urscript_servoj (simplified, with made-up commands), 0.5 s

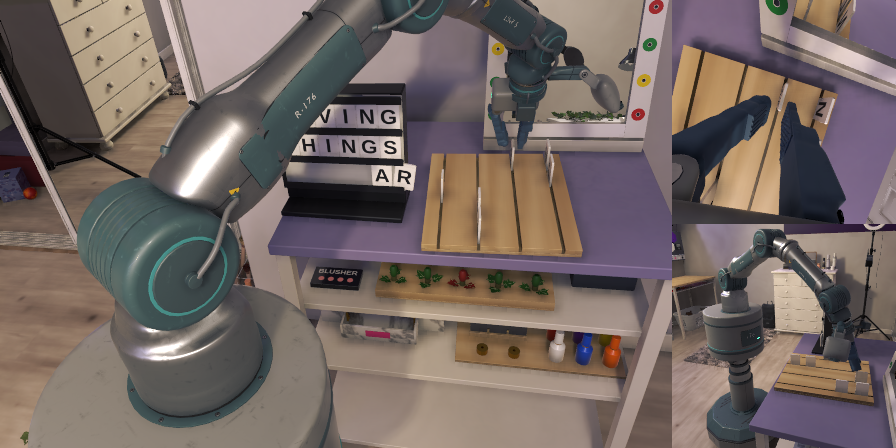R joints 9 59 63 18 42 132, 810 -71 83, 31 17 -94, 45 -89 -1, 18. Torso joints 162. Camera -179 -437 638, 60 54 -58, 61 -79 -11
servoj([0.1581, 1.0292, 1.1011, 0.3224, 0.7402, 2.3056])
rq_move(204)
set_torso([0.162])

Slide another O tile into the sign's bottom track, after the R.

servoj([0.1558, 1.0470, 1.1208, 0.3315, 0.6903, 2.2969])
